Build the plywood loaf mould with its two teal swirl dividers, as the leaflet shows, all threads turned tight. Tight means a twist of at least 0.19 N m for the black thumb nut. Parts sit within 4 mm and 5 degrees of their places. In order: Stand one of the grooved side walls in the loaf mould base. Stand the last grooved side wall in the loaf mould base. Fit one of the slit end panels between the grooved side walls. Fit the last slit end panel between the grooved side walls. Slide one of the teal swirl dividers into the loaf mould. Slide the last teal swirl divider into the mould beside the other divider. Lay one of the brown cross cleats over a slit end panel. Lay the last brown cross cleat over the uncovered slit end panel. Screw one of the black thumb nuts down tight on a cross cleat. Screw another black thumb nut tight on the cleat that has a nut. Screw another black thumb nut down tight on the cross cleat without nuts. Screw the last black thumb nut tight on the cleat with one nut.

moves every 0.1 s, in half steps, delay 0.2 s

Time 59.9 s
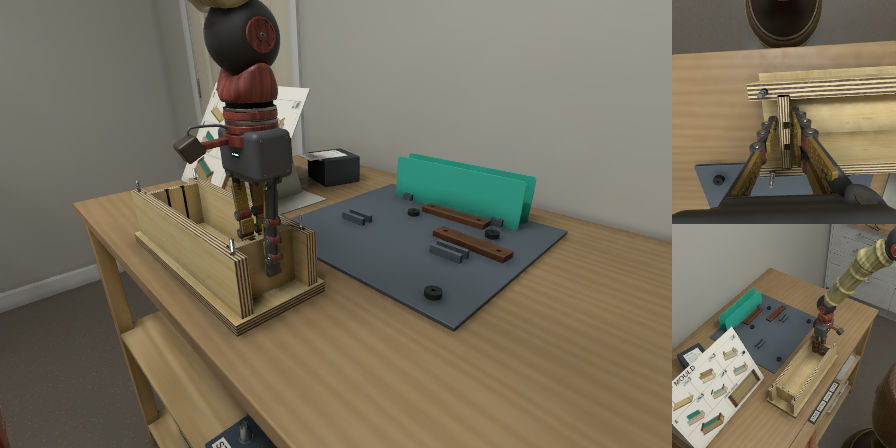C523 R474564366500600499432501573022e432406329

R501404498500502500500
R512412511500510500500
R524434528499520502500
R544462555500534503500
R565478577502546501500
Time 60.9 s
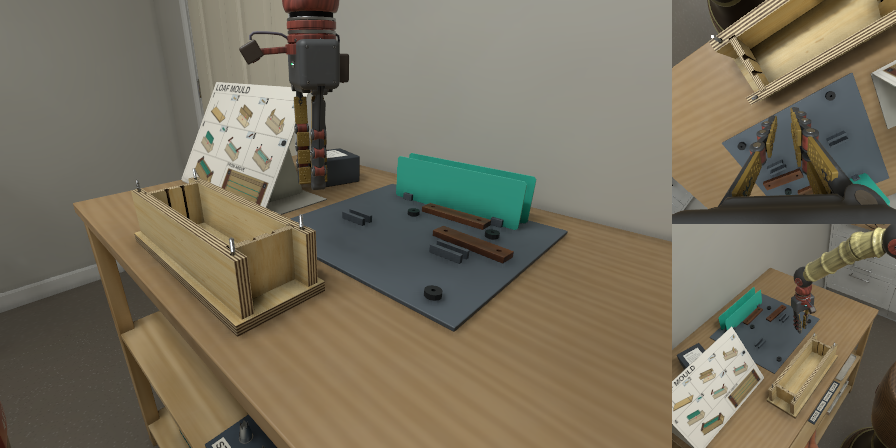C523 R494540390498600500476499597022e433403332

R576490593504560498500
R577490594504560498500
R577490594504560498500
R577490591505558496500
R572490588505556496500
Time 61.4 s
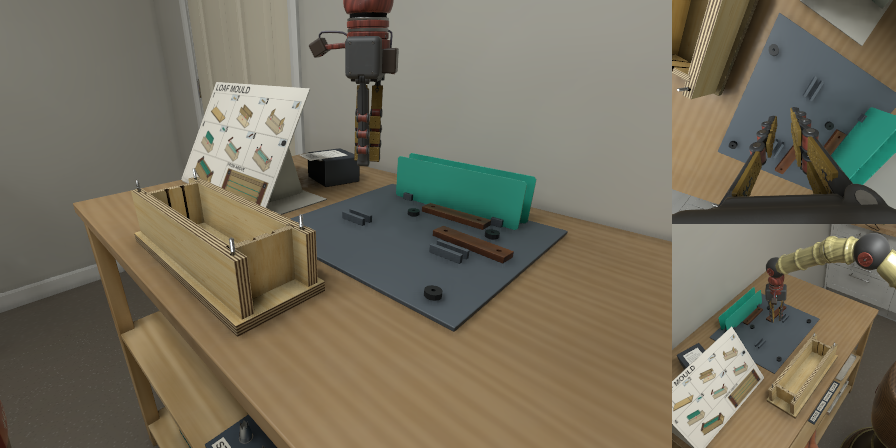C523 R515538415500600502531498595022e445418346

R562492575505548496500
R549492558502538497500
R534492538502526497500
R519494521504518498500
R510494510504510498500
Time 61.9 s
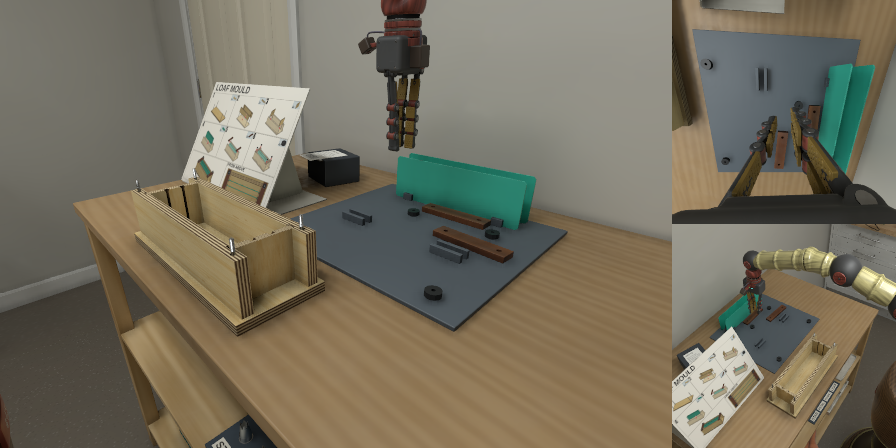C523 R531537435503600502568496573022e456441359

R508494503501506498500
R503496500
hold
hold
hold
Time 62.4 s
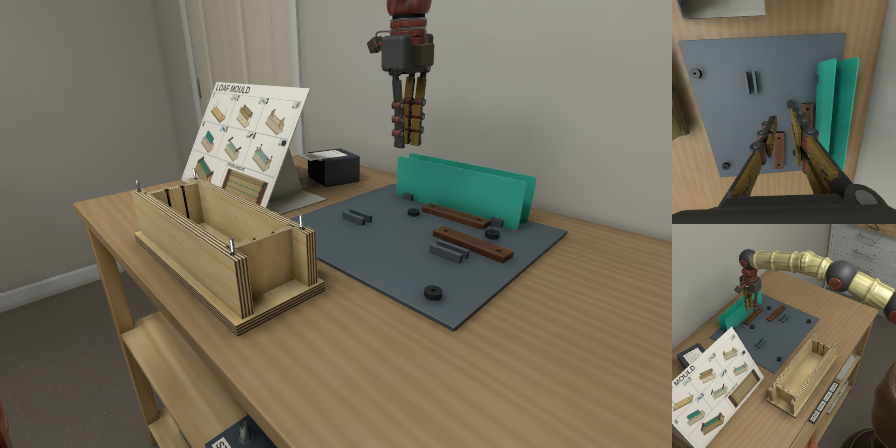C523 R534537438504600503573495568022e458447362

hold
hold
hold
R496496495
hold
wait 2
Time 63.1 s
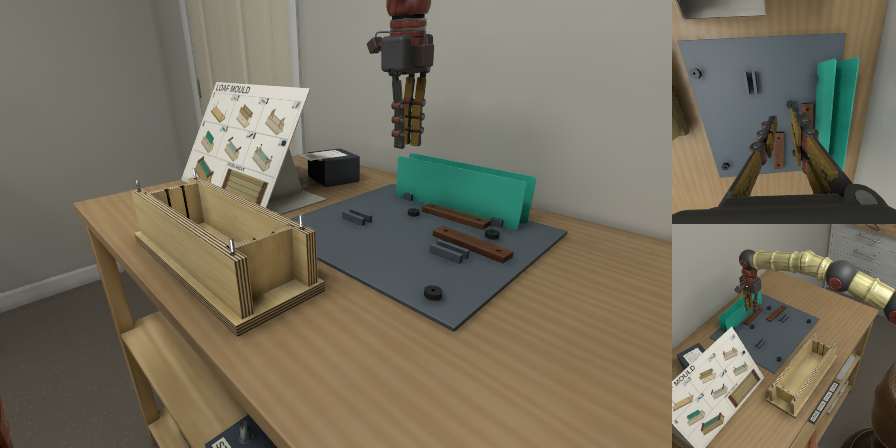C523 R534537438504600503573495568022e458447361

hold
B501500500
B506500500
B512499500
B518498500
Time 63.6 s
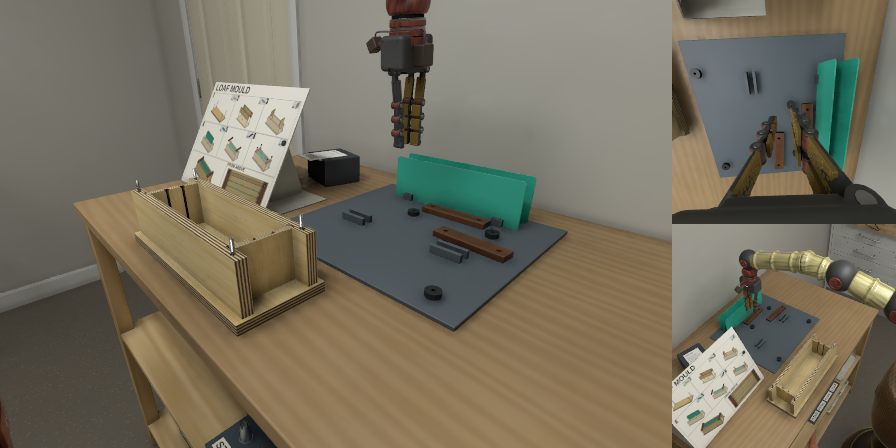C523 R534537438504600503573495568022e458447361

B523498500
B527498500
B529498500
B529498500
B528498500
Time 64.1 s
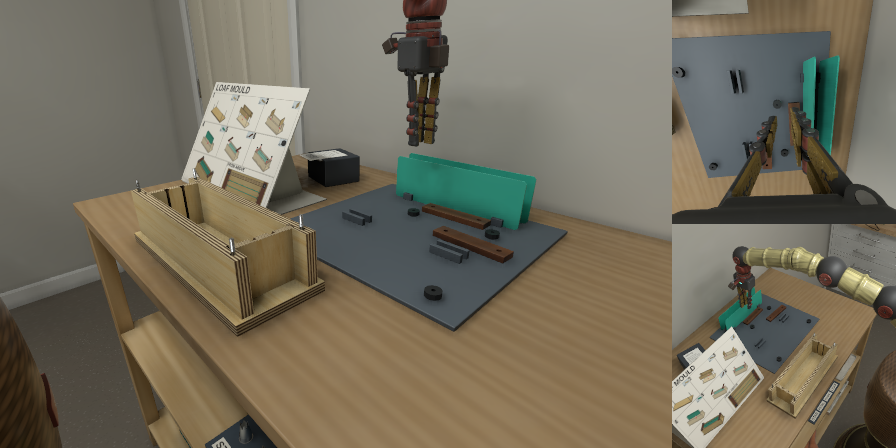C523 R543538445504600503573495568022e466448368

B525499500
B522499500
B517499500
B510499500
hold
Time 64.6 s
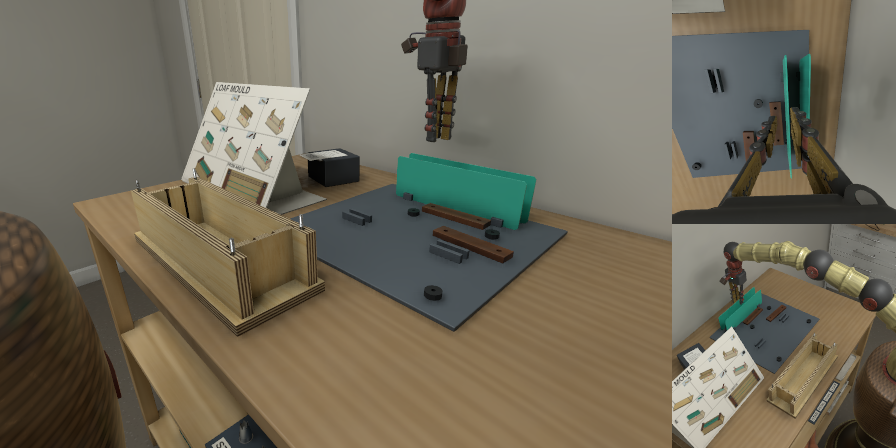C523 R554537453504600503573495568022e476446376

hold
hold
hold
hold
R500510500
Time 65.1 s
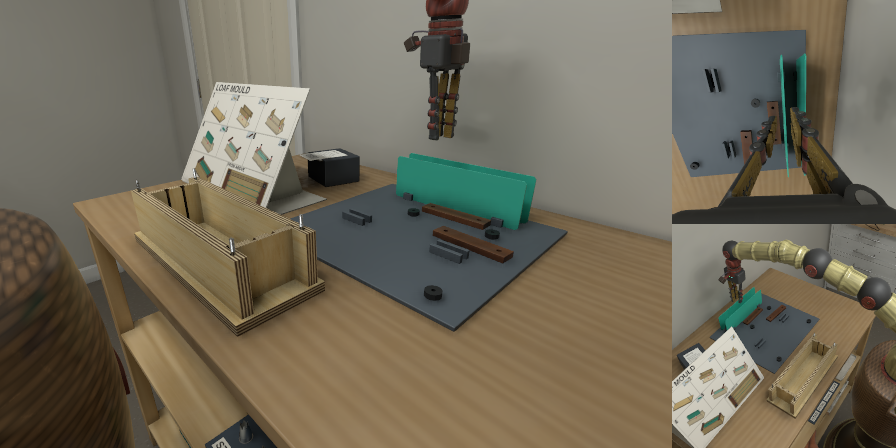C523 R554536454504600503573495568022e478446377

R497518500
R497518500
R497510500500498500500
hold
hold
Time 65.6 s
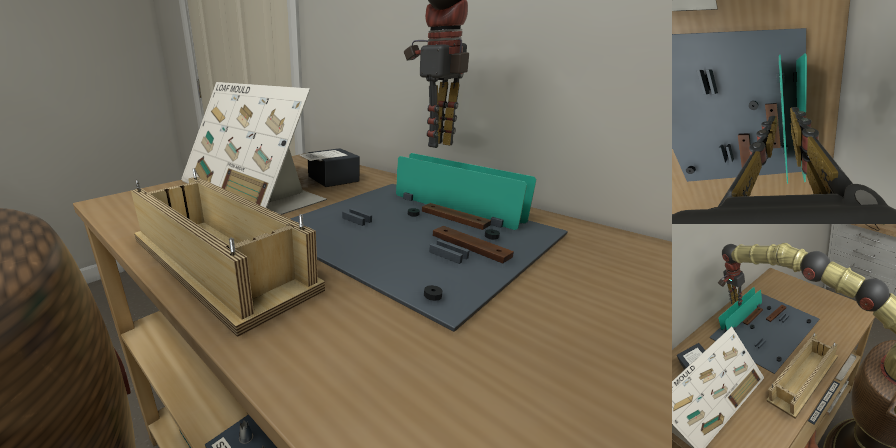C523 R555541455504600503573495568022e479449378

hold
R511506481500500503500
R526516467498500503500
R537532456496500505500
R539540454496500505500
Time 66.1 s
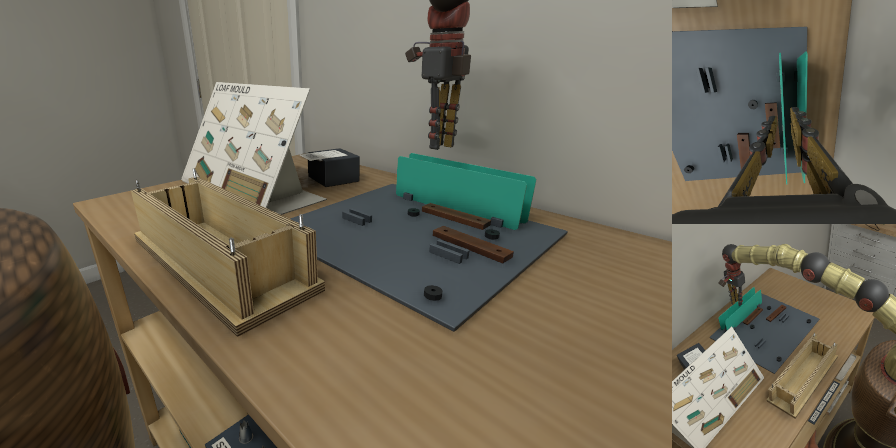C523 R556542453502600503572496569022e480451378

R534548458
R525546466
R515530476
R507518483
R503506490
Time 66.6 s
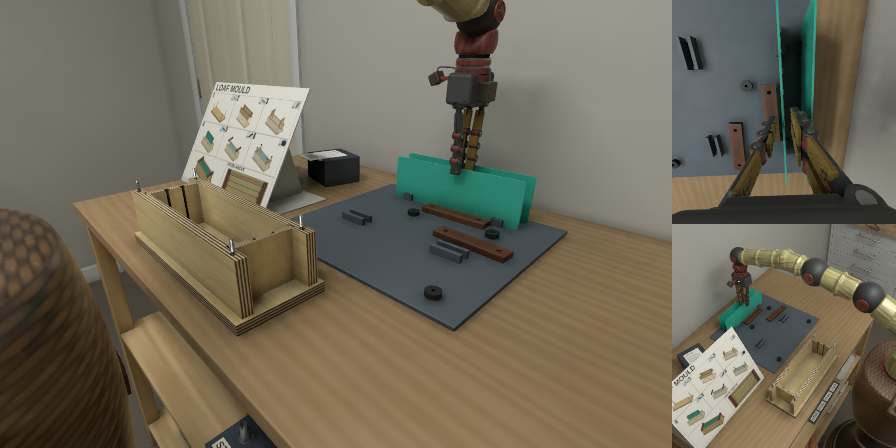C523 R565554444499600500572500569022e487461375

hold
hold
hold
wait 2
R497496498
hold
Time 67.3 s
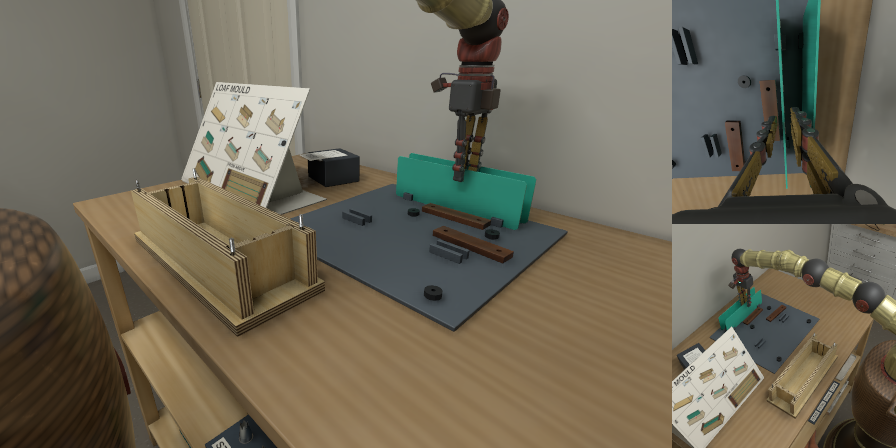C523 R566556443500600500572500569022e488463375

hold
hold
R496496495500500500478
hold
hold
hold
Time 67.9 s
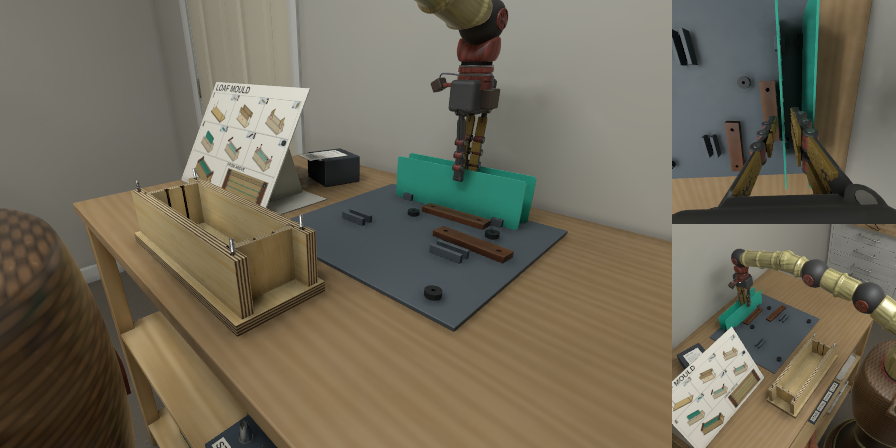C523 R566556444500600500572500569022e488464375

hold
hold
hold
hold
hold
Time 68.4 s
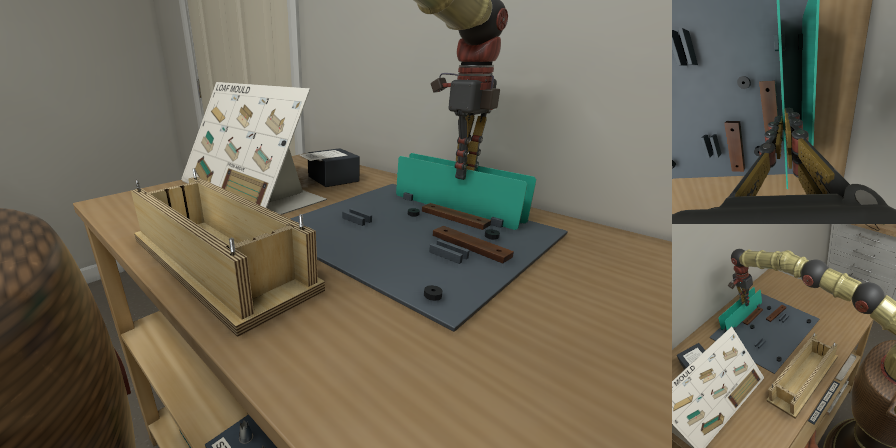C523 R566556444500600500572500569003e488464375

hold
R498474493
R496450492
R494422491
R488418486
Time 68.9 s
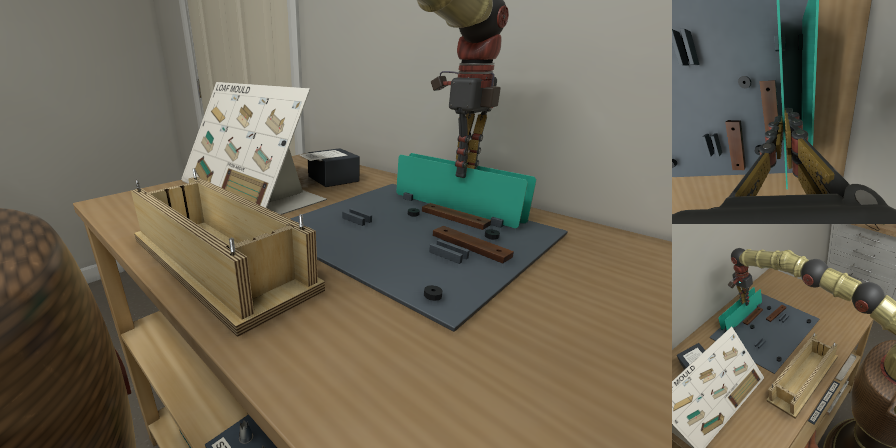C523 R567554444500600500572500569002e488463375

R474432471
R457458451
R440474436
R429478431
R420478427
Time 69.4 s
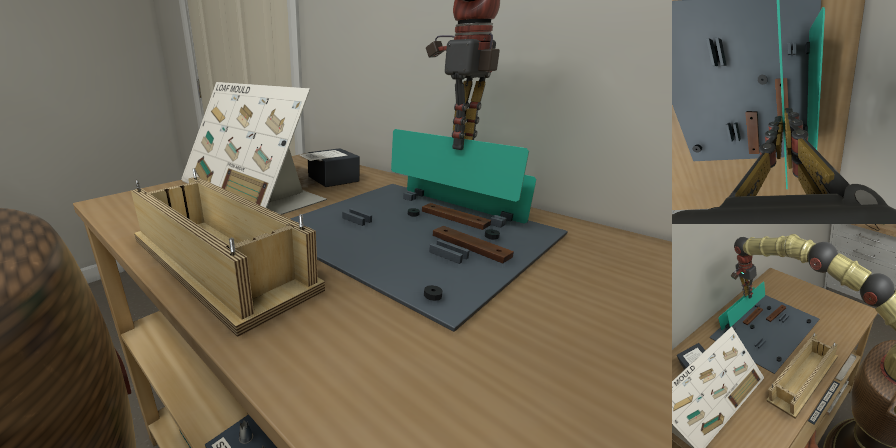C523 R560539437500600501572499569002e483443370

R410478424
R401478422
R396478426499500502500
R392476431
R390476437
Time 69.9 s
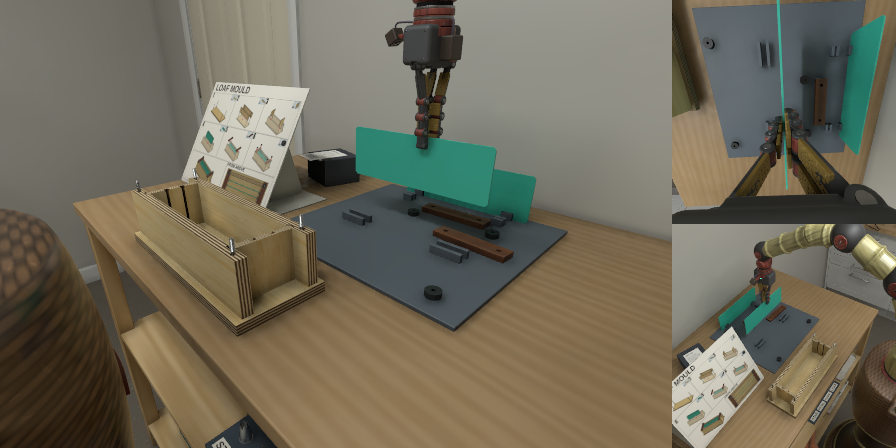C523 R537534418501600501572498569002e467415357

R388478443
R385478448
R381478455
R380476461
R379476466
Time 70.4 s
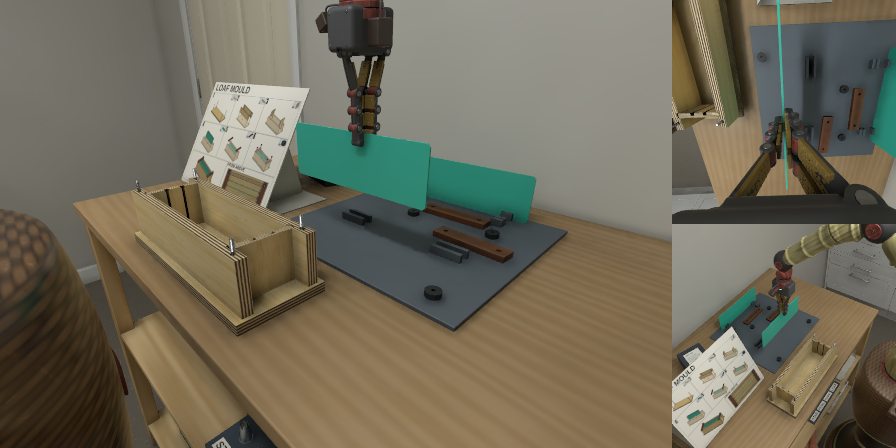C523 R507529403501600501572498569002e447397344

R378476473
R377480479
R375482485
R381486490
R395494495
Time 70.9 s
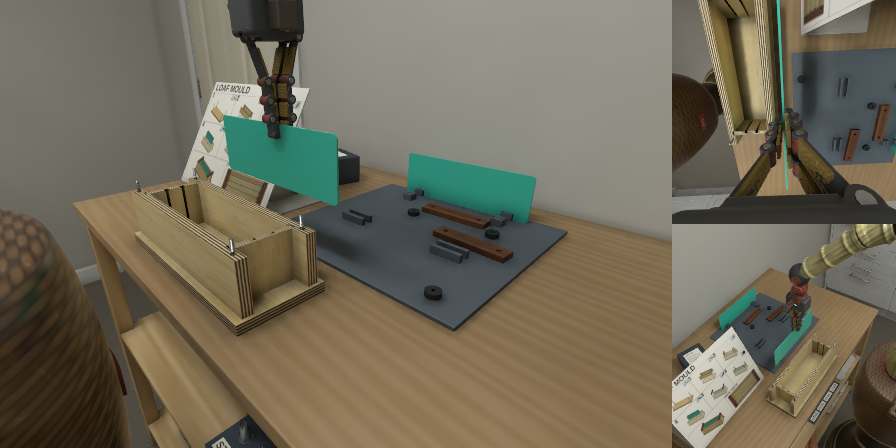C523 R474524396502600501573498569002e427387331

R418500500
R444502501
R467500501
R480500500
R488498499502500501500
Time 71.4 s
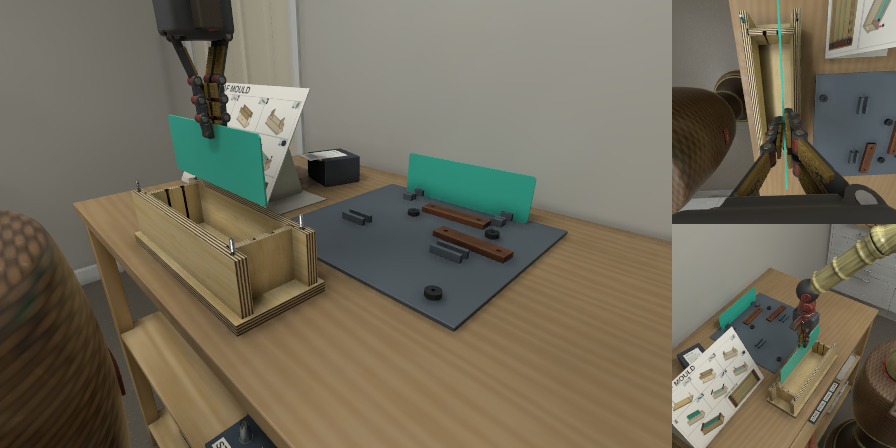C523 R452524396501600500572499569002e417384325

hold
hold
hold
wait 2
R501496498
hold
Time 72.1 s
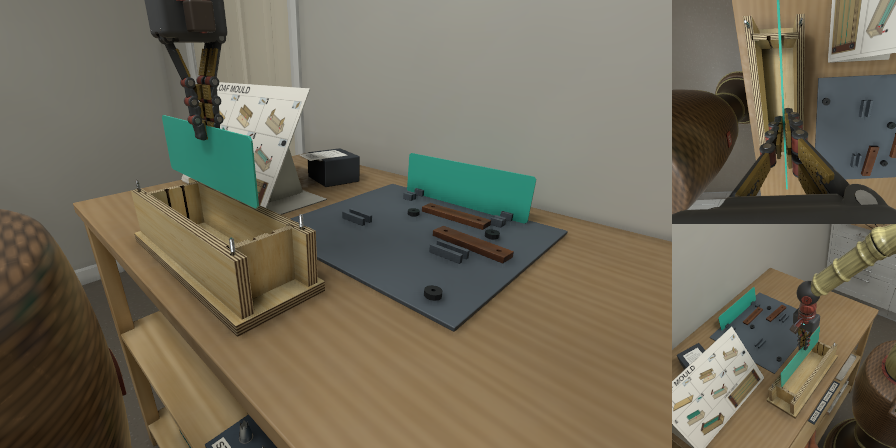C523 R450524396500600501572499569002e416384325

R501496498
hold
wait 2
R509510487
R520522480
R520524480499500502500
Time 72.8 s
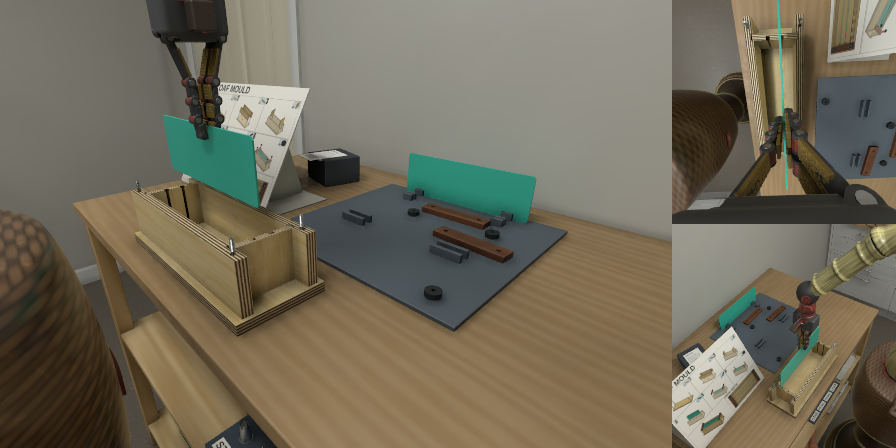C523 R451524396500600501572499569002e416384325

R515516486
R507514490
R502512494
R500512497
R500512497
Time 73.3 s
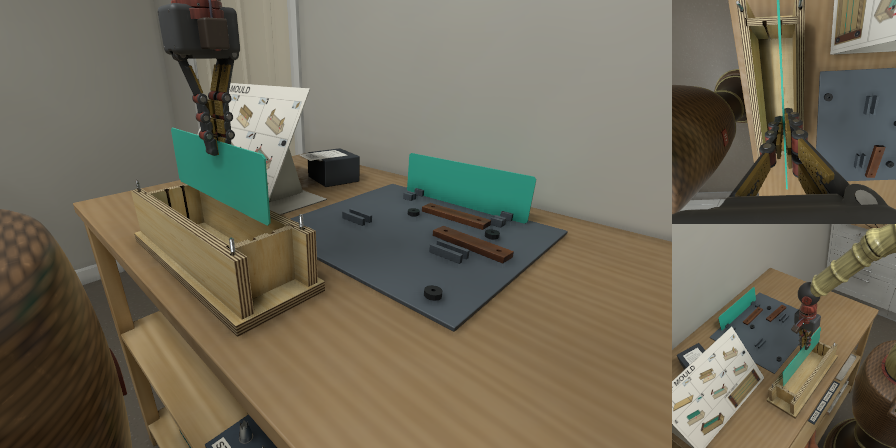C523 R455530393499600500572500569002e419386328

R500514497
R500512497
R500506497
hold
hold
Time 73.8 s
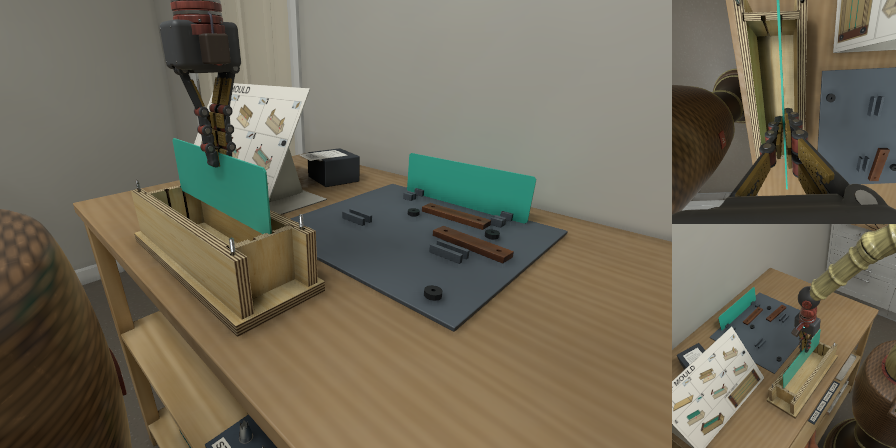C523 R454534393500600500572500569002e420387330

hold
hold
R500516497
R500538497
R500558497
R501562498
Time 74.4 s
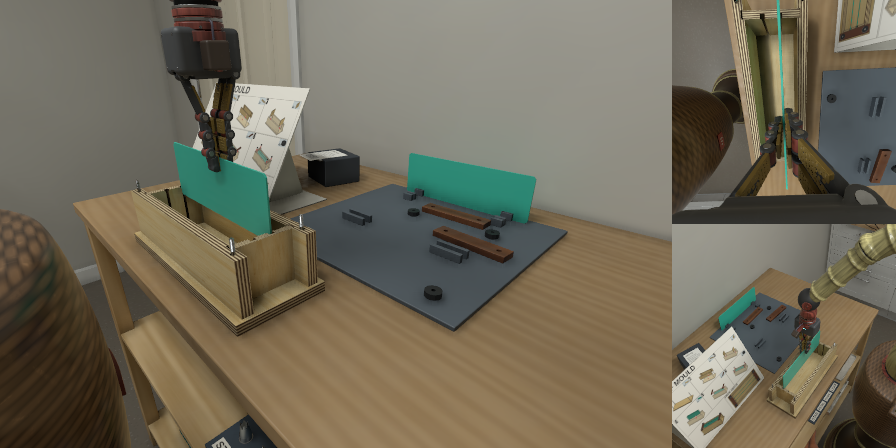C523 R454537393500600500572500569002e421388331

R500556497
R498540496
R498526496
R498518496
R500510497
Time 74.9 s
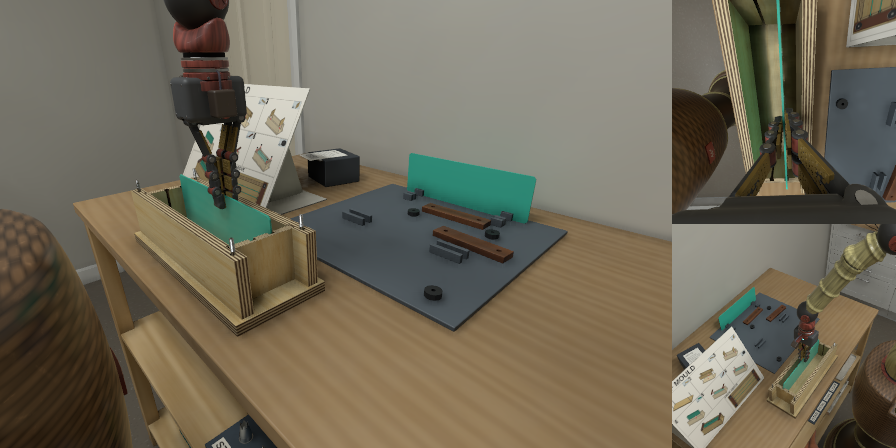C523 R454551393500600500572501569002e426394341

R500504497
hold
hold
R500504497500500500516
hold
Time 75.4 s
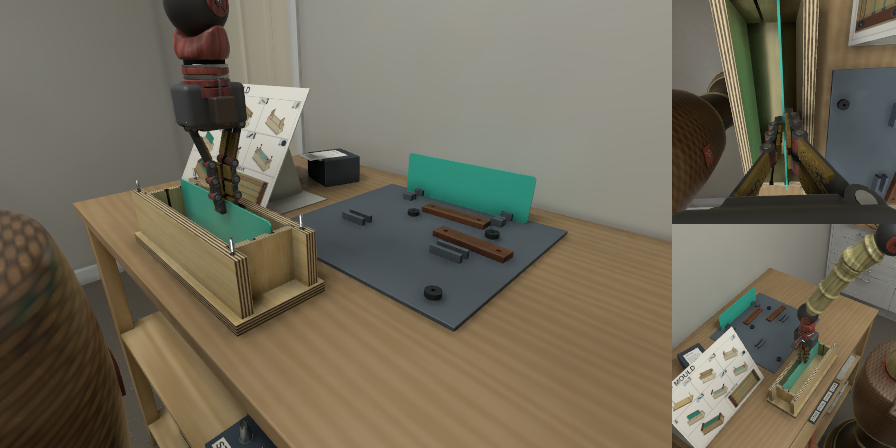C523 R454553393500600500572500569002e427395343

R498504496
hold
hold
hold
R501484496
